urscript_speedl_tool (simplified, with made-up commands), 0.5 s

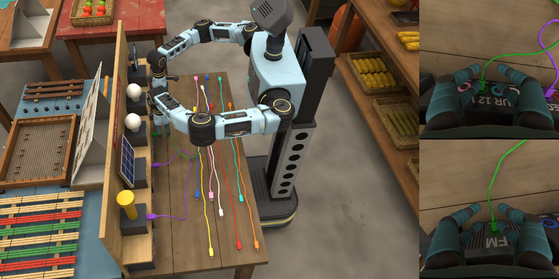R -235 1157 1177, 0 100 0, -3 0 -100, 27, tips 19 -21 131, 19 22 131, -19 22 131, -19 -21 131. L -210 1155 950, -1 100 0, 25 0 -97, 27, tips 19 21 131, 19 -22 131, -19 -21 131, -19 22 131. Base. Camera 1229, 0 79 62, 100 0 0

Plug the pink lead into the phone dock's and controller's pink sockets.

right: speedl(in_tool([0.064, -0.085, -0.072, 0.00, 0.00, 0.68]), a=5)
right: rq_move(197)
right: set_thumb([0.000, 0.000, 0.000])
right: set_index([0.000, 0.000, 0.000])
right: set_middle([0.000, 0.000, 0.000])
right: set_ring([0.000, 0.000, 0.000])
left: speedl(in_tool([0.050, 0.153, -0.088, 0.00, 0.00, -0.70]), a=5)
left: rq_move(197)
left: set_thumb([0.000, 0.000, 0.000])
left: set_index([0.000, 0.000, 0.000])
left: set_middle([0.000, 0.000, 0.000])
left: set_ring([0.000, 0.000, 0.000])
set_base([-0.001, 0.000, 0.000])
